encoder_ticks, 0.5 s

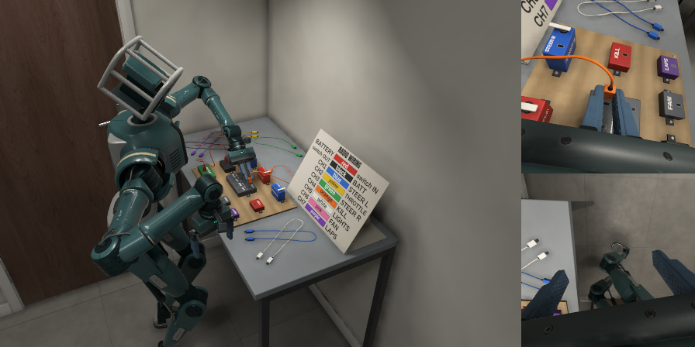R joints 113 102 -90 129 -78 111 -97, 260 -417 205, -1 1 -100, -81 -58 0, 110. L joints 90 63 -115 126 -94 19 -12, 397 97 77, 27 -74 -62, -94 -35 1, 13. Torso joints 394. Base. Camera 321 -1362 1109, 7 82 -57, 100 -9 -1
3339,3211,1029,3517,1159,3313,950,110,3077,2768,738,3483,976,2261,1909,13,394,0,0,2048

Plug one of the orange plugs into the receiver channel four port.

3340,3211,1029,3517,1160,3315,950,110,3064,2768,733,3481,961,2252,1910,0,394,0,0,2048
